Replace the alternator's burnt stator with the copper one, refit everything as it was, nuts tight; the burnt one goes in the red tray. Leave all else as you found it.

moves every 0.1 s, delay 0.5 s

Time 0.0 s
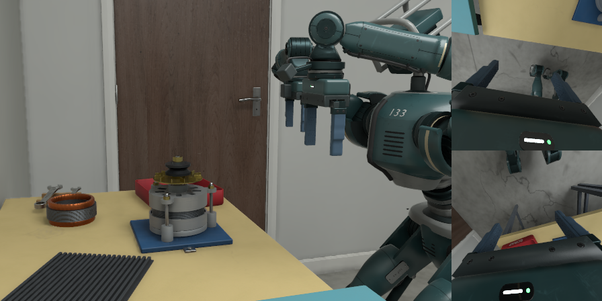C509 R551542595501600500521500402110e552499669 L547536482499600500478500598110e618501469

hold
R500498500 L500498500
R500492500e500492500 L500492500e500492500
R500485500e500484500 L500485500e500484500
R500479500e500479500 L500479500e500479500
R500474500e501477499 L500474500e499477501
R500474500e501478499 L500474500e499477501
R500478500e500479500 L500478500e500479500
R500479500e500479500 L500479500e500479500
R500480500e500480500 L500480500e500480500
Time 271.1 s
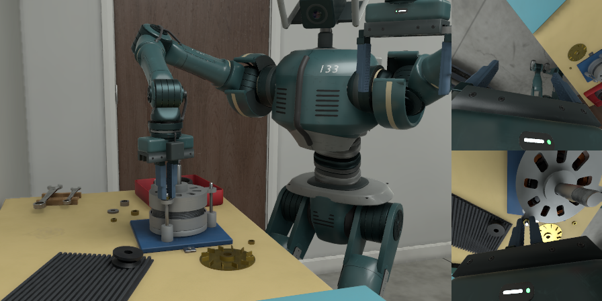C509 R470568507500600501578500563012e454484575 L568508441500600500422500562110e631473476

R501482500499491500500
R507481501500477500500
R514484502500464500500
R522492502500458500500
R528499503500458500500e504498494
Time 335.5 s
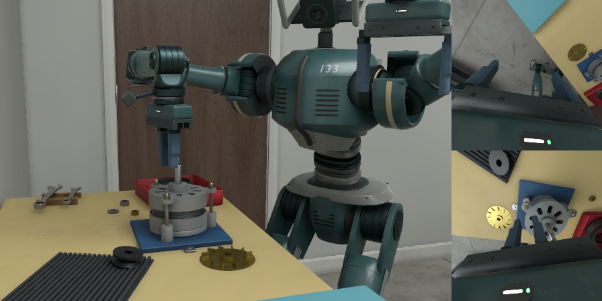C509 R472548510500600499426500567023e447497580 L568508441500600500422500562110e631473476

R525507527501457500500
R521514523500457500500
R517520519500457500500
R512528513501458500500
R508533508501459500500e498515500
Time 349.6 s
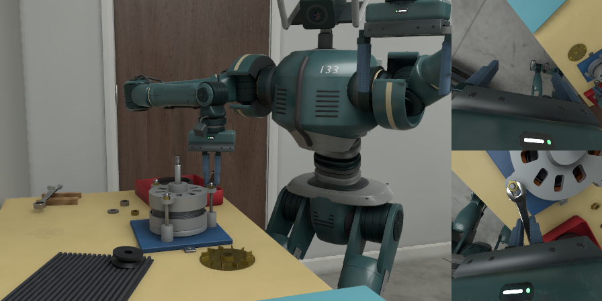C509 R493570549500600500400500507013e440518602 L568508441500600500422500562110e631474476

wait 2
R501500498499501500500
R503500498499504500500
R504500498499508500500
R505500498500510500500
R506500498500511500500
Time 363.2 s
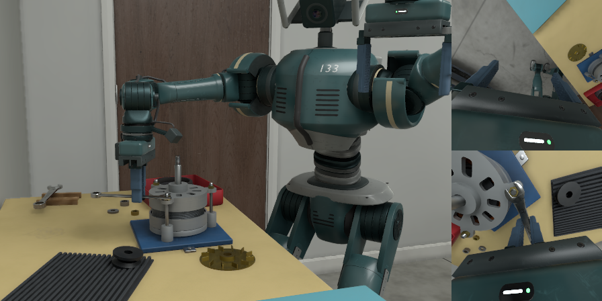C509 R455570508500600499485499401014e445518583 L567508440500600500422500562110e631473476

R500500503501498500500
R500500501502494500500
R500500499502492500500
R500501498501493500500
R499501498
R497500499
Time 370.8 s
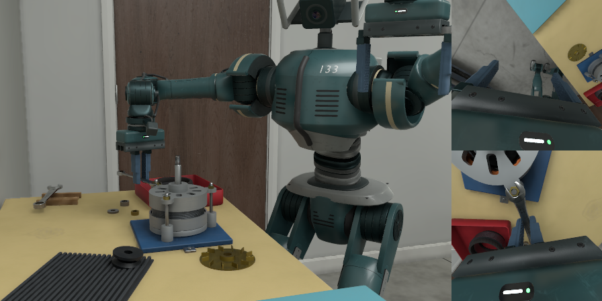C509 R450570551499600500422499438014e441516626 L567508440500600500422500562110e631473476

R509500504500513498500
R509500504501513498500
R510500504501513498500
R509500503500511499500
hold
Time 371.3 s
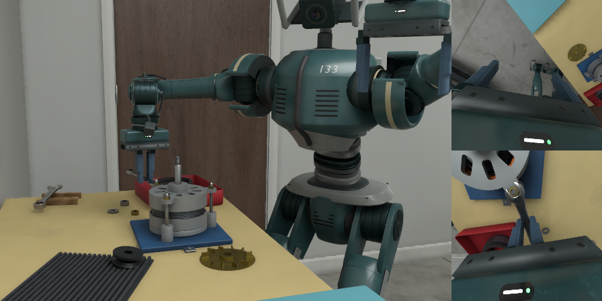C509 R452570552499600499411499454014e442517627 L567508440500600500422500562110e631473476

R506500502501504498500
hold
hold
R503500501500499499500
R501500500500494499500
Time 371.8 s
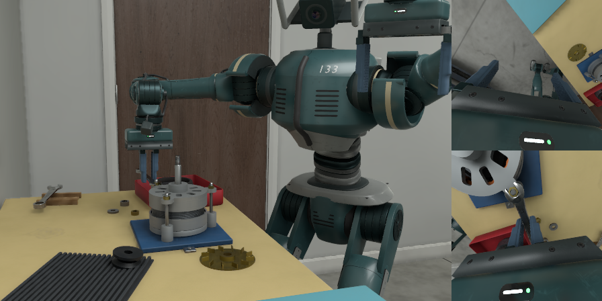C509 R454570553498600499405498469014e442517628 L567508440500600500422500562110e631473476

R500500499501492499500
R498500498501492499500
R497500499500494499500
R498500501
R497500504
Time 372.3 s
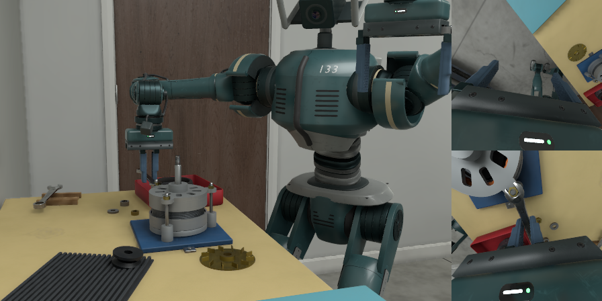C509 R454570553499600499406499465014e442517628 L567508441500600500422500562110e631473476

R495500506
R494500506
R495499505
R497499503
hold
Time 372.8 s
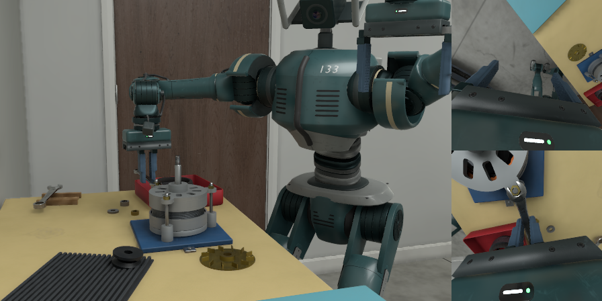C509 R453570553500600500409500458013e442517628 L568508441500600500422500562110e631473476

R500500500
hold
R500498500
R500490500500501500500
R499482501500505500500
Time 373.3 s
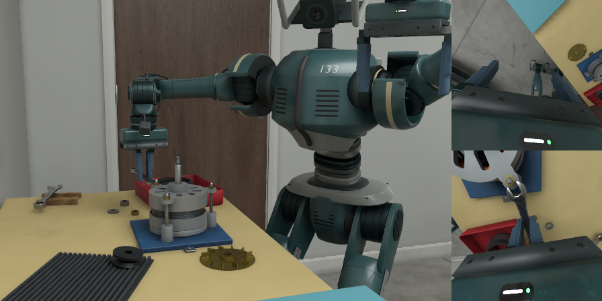C509 R451570556500600500409500458013e442516631 L568508441500600500422500562110e631473476

R494482505500518500500
R488488509500532500500e502492509
R481498514500540500500
R475505518500543500500
R472509521500543500500
R472510521500543500500
R472510521500543500500
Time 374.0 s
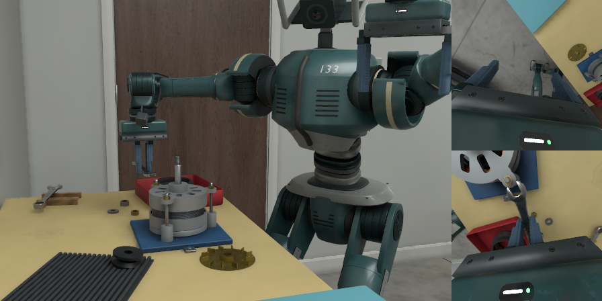C509 R449564557500600500403500475013e443514633 L568508441500600500422500562110e631473476

R472510521500543500500
R472510520500543500500
R471510521500544500500
R472509521500544500500
R472509521500544500500
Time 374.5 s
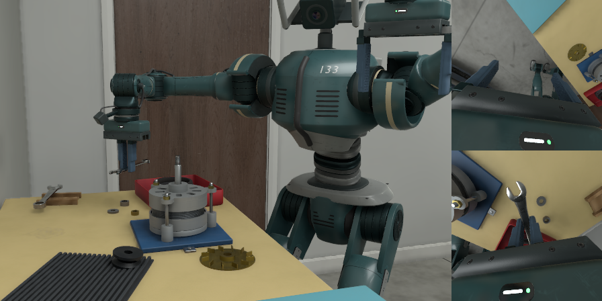C509 R435567567500600500415500552013e447514643 L568508441500600500422500562110e631473476

R473510521500543500500
R472510520500543500500
R472510520500543500500
R472509521500544500500
R473509521500544500500
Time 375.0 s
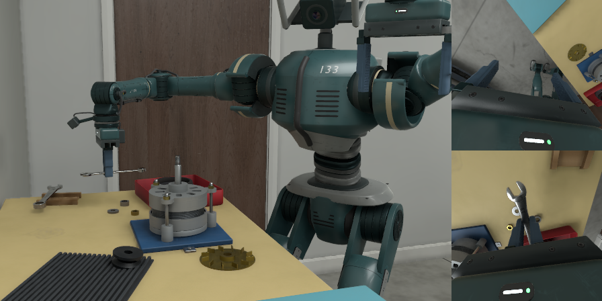C509 R420573579500600500480500598013e449514648 L568508441500600500422500562110e631473476

R472510521500544500500
R472510520500543500500
R474510519500541500500e496499495
R480511514500536501500
R488513509500529501500
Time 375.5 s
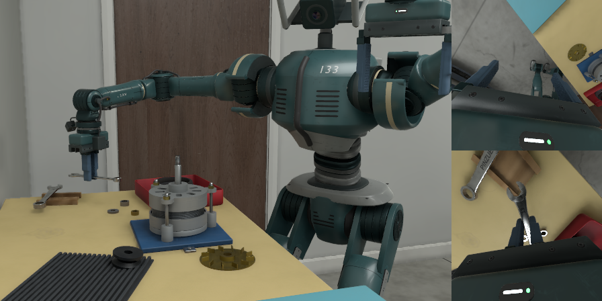C509 R405578590500600500557500582013e450514649 L568508441500600500422500562110e631473476

R495517504500517500500
R498518501
R500517500
R500514500
R500508500
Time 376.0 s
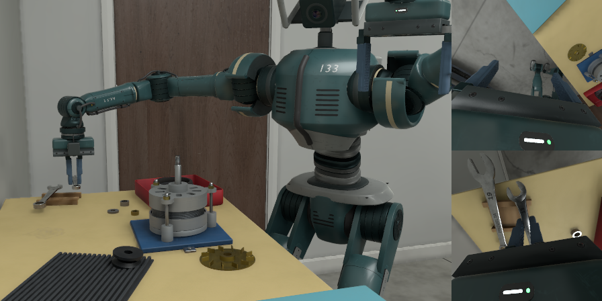C509 R392584600500600500598500521013e449515647 L568507441500600500422500562110e631473476

hold
hold
R501502500500500500514
hold
hold
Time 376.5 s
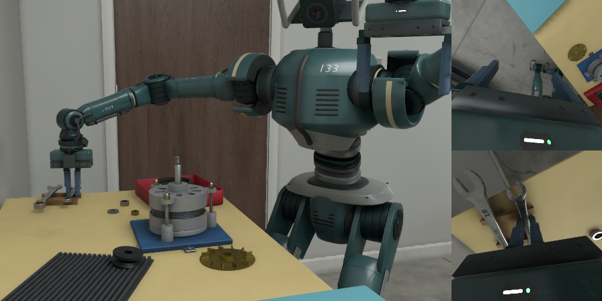C509 R391592600500600500599500512013e448517645 L568508441500600500422500562110e631473476

hold
R500498500
R500490500
R501481499500499500500
R506475498500495500500
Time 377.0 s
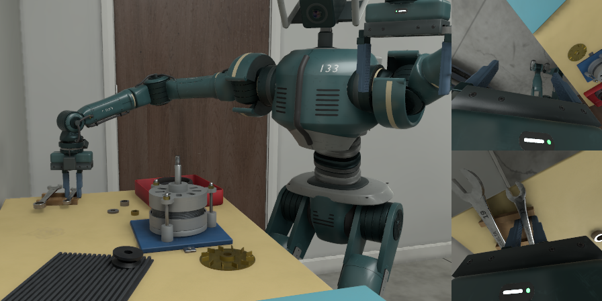C509 R391593600500600500599500512027e448517645 L568508441500600500422500562110e631473476

R514475496500490500500
R527482491500487500500
R538489486500486500500
R545493484500485500500
R546494484500485499500
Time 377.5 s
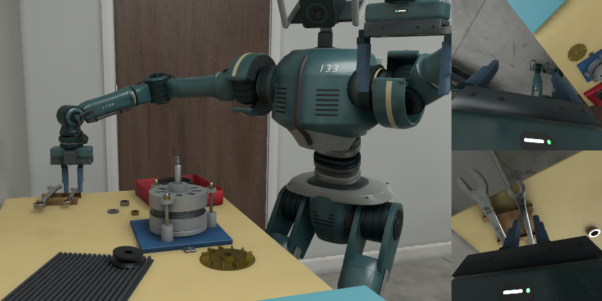C509 R392586600500600500599500515027e449515647 L568508441500600500422500562110e631473476

R547494484500485499500
R546494484500485500500
R539498487500486500500
R530503490500488499500
R519510493500490499500
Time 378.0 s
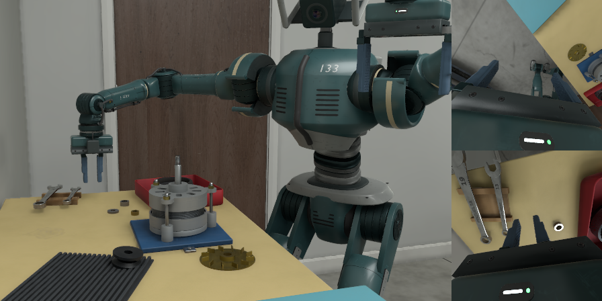C509 R412579593499600500592501540027e453512655 L568508441500600500422500562110e631473476

R509514496500492499500
R503510499
R500504500500499500500
R500500500
hold
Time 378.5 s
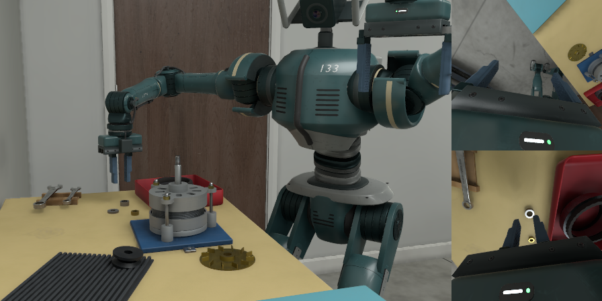C509 R431581586500600500578500562027e455511657 L568508441500600500422500562110e631473476

R500501500500500500510
R499509500
R499517500
R499521500
R500521501
R500518500
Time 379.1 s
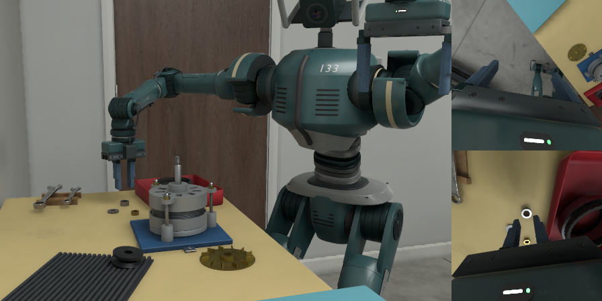C509 R432582586500600500577500564028e455511656 L568508441500600500422500562110e631473476

R500514500
R500508500
hold
hold
hold
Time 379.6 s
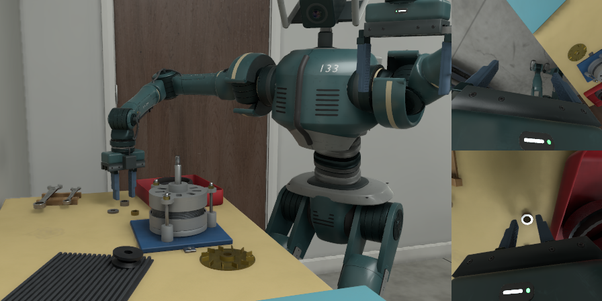C509 R431592586500600500577500564037e453513654 L568508441500600500422500562110e631473476

R500500500500500500482
hold
hold
hold
hold
hold
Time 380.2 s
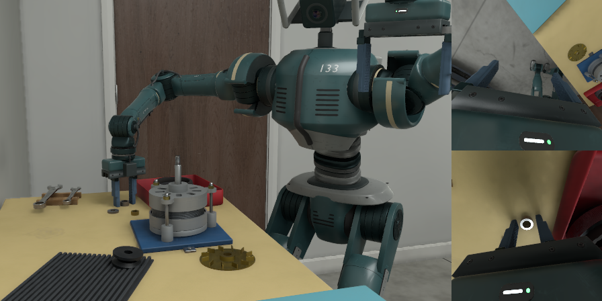C509 R431595586500600500577500564037e453514654 L568508441500600500422500562110e631473476

R500494500500499500500
R500483500500497500500
R504470495500493500500
R509459487500489500500
R516458478500486500500
R522463469501485500500
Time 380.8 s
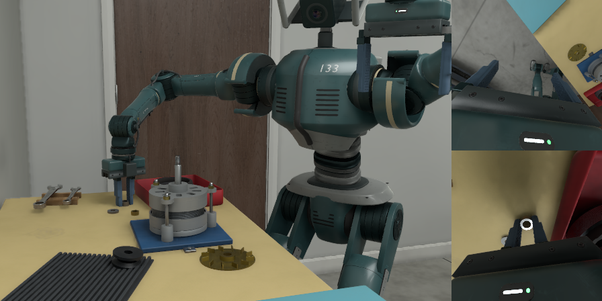C509 R431594586500600500577500564023e453513654 L568508441500600500422500562110e631473476

R526468464501486500500e484504473 Le500500501
R528470462500486500500e482501467
R528471461500486500500
R529472461500486499500
R528472461500486500500
